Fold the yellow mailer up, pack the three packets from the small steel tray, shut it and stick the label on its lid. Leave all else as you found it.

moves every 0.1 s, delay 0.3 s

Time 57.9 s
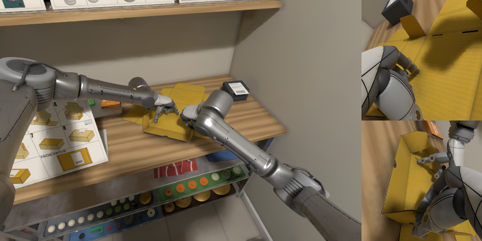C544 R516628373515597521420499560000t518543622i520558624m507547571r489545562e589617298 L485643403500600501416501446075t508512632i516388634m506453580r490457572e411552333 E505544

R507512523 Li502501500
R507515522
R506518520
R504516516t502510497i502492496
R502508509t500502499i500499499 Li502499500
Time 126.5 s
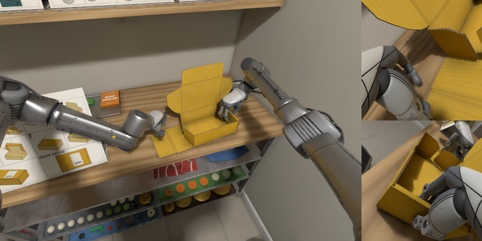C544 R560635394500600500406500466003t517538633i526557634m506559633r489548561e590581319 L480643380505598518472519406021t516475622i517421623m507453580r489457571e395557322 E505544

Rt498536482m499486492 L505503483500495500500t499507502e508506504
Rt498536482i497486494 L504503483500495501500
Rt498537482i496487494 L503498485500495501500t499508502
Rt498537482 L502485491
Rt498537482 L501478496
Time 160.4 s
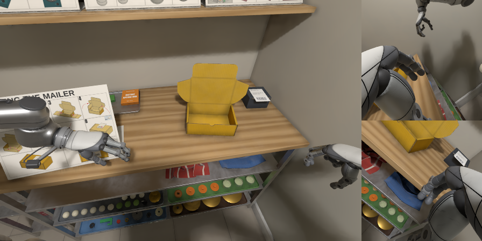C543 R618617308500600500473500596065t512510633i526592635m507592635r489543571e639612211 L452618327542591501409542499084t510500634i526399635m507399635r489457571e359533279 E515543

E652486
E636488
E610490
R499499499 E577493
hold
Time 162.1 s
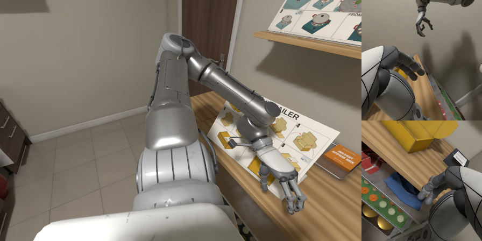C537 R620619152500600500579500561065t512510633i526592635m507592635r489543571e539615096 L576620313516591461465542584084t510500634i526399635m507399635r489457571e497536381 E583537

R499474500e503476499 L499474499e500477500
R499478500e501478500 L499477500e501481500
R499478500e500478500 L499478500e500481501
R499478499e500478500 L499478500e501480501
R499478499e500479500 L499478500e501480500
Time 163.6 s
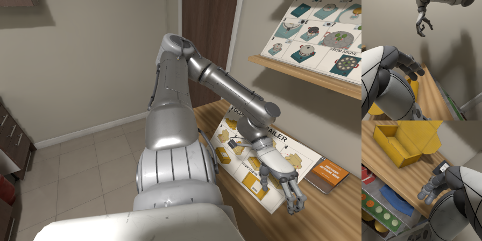C537 R621619152500600500579500561065t512510633i526592635m507592635r489543571e538615096 L576620313516591461465542584084t510500634i526399635m507399635r489456571e497536381 E583537

B506507517
B511512529
B515517540
B518522549
B521526559
B523529567
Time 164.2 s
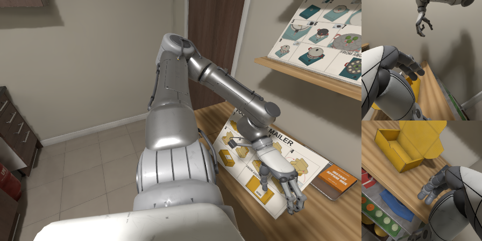C537 R621619152500600501579499561065t512510633i526592635m507592635r489543571e539615098 L577620313516591461466542584084t510500634i526399635m507399635r489456571e498536382 E583537

B525531573
B526534577
B527535580
B527536581
B527535581
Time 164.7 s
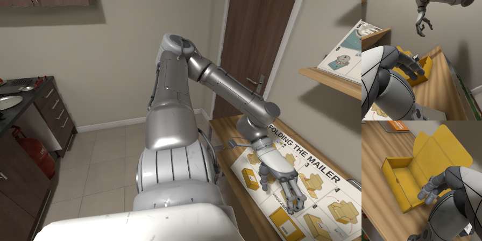C537 R621619152500600500579500561065t512510633i526592635m507592635r489543571e538615097 L576620313516591461465542584084t510500634i526399635m507399635r489456571e497536381 E583537

B527534578
B525532574
B523530568
B521526561
B518522552
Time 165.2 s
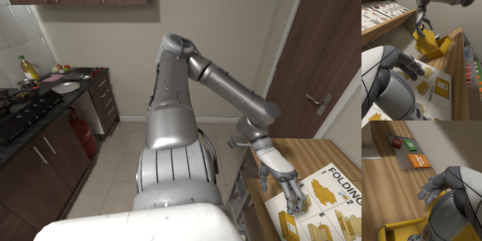C537 R620619152500600500579500561065t512510633i526592635m507592635r489543571e538615096 L576620313516591461465542584084t510500634i526399635m507399635r489456571e497535381 E583537

B515518543
B511514531
B507508520
B503503508
hold
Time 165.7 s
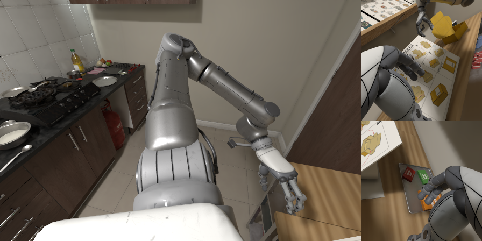C537 R620619152500600500579500561065t512510633i526592635m507592635r489543571e538615095 L576620313516590461465543584084t510500634i526399635m507399635r489457571e496535380 E583537

hold
hold
hold
hold
E496501
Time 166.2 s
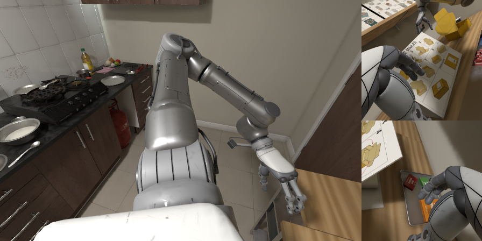C537 R620619152500600500579500561065t512510633i526592635m507592635r489543571e538615096 L576620313517591461466542584084t510500634i526399635m507399635r489456571e497535381 E583537

E482501
E460503
E433504
E407506
E382507
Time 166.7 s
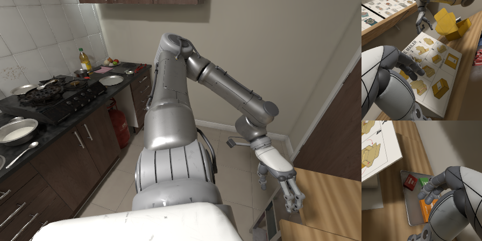C537 R622619154500600500578500563065t512510633i526592635m507592635r489543571e541615097 L575620314517591461464542583084t510500634i526399635m507399635r489456571e494536381 E582537

E361509
E343510
E330511
E321511
E318511
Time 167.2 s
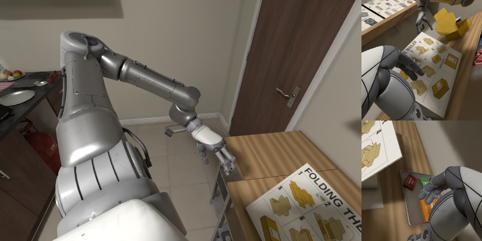C539 R643618218500600500540500592065t512510633i526592635m507592635r489543571e598614129 L526620337533591474429542556084t510500634i526399635m507399635r489457571e424535358 E554539

E319511
E325511
E335510
E350509
E370508
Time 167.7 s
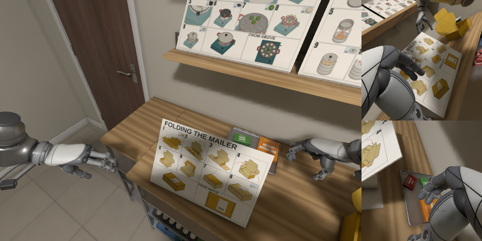C542 R595617333500600500450500587065t512510633i526592635m507592635r489543571e639613244 L429618311541591511412542477084t510500634i526399635m507399635r489457571e351534241 E501542

E393507
E419505
E447504
hold
hold
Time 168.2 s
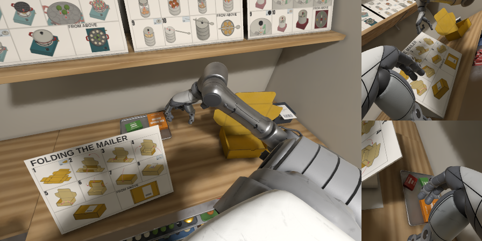C545 R495616367500600500404500527065t512510633i526592635m507592635r489543571e589612335 L393617235521591537454542422084t510500634i526399635m507399635r489457571e386533131 E456545

hold
hold
hold
hold
hold
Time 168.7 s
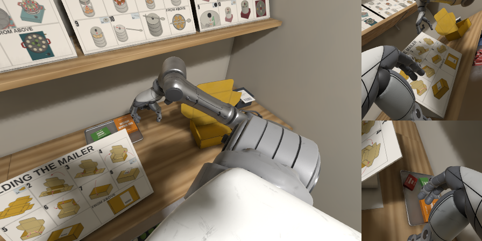C546 R470616363500600500400500508065t512510633i526592635m507592635r489543571e568611349 L394617214514591540469542415084t510500634i526399635m507399635r489456571e406532111 E446546

Rt500498501i500503500
Rt498487501i500517497m500509499r499501506
Rt495469495i500531490m500523494r498512531
Rt495459485i499538483m500539484r497552549
Rt496466482i499532482m500536482r498589532
Rr501586503
Ri500509493m500511493r502550486
Rm500507495
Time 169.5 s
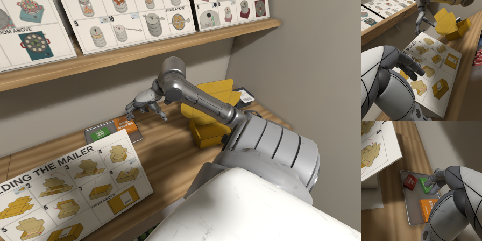C546 R470616363500600500400500508104t507478627i525628622m507623625r487573617e568611349 L394617214514591540469542415084t510500634i526399635m507399635r489456571e406532111 E446546

Ri500502498r501504497
Rt500499498
R501503500t500500499i500497502m500498502r500498502
R500522503500499500500t500503502i500493506m500494506r500495505
R498543506500497500500t501507506i500491509m500491509r500491508
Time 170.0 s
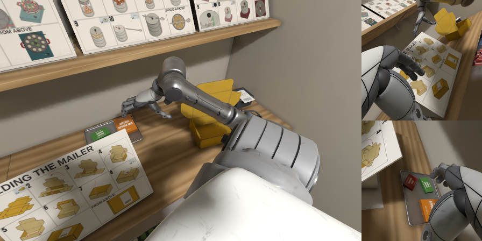C546 R470616363500600500400500508104t506462616i525642612m507642613r489643609e568611349 L394617214514591540469542415084t510500634i526399635m507399635r489456571e406532111 E446546

R497553510500496500500t501509509i500490510m500489510r500490509
R494551513500495500500t501512509i500489509m500489509r500489509e497516485
R488544520500493500500t501511506i500488508m500489508r500489509e487510496
R480537527501490500500t501511504i500489507m500489507r500489508e478503508
R474529534501488500500i500495504m500494504r500490507e469496519
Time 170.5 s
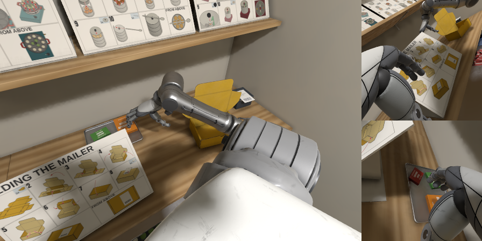C546 R468633366500600499400500504104t506469623i525632623m507632623r489633618e570616343 L394617215514591540469542415084t510500634i526399635m507399635r489457571e406532111 E446546

R469522538501486500500i500496503m500494503r500495503e461492525
R466515540503485498500t500502500i500496502m500496502r500497502e452487528
R463511539504485496500t500503502i500496502
R460506538506485494500t499501500i500495502m500497501
R458502537507484493500t500501500i500499500m500500501
